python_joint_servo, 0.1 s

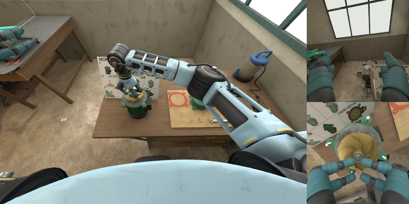R joints 79 -4 -80 70 -105 96 15, 462 91 233, 0 0 -100, -55 -83 0, 9, tips 19 -13 109, 19 13 109, -19 12 109, -19 -12 109. L joints -8 47 47 137 -128 60 -83, 477 426 527, 100 4 -7, 3 -99 -14, 112, tips 19 66 131, 19 -66 131, -19 -66 131, -19 66 131. Torso joints 769. Base. Camera 122 -3 676, 53 -4 -84, -8 -100 0
right.servo_j([1.372, -0.066, -1.389, 1.215, -1.832, 1.676, 0.265])
right.gripper.move(0.009)
right.move_thumb(0.019, -0.013, 0.109)
right.move_index(0.019, 0.013, 0.109)
right.move_middle(-0.019, 0.012, 0.109)
right.move_ring(-0.019, -0.012, 0.109)
left.servo_j([-0.132, 0.826, 0.823, 2.395, -2.231, 1.040, -1.448])
left.gripper.move(0.112)
left.move_thumb(0.019, 0.066, 0.131)
left.move_index(0.019, -0.066, 0.131)
left.move_middle(-0.019, -0.066, 0.131)
left.move_ring(-0.019, 0.066, 0.131)
torso.move(0.769)
base.move(0.000, 0.000, 0.000)

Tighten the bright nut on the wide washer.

right.servo_j([1.394, -0.016, -1.422, 1.275, -1.789, 1.657, -0.317])
right.move_middle(-0.019, 0.013, 0.109)
right.move_ring(-0.019, -0.012, 0.108)
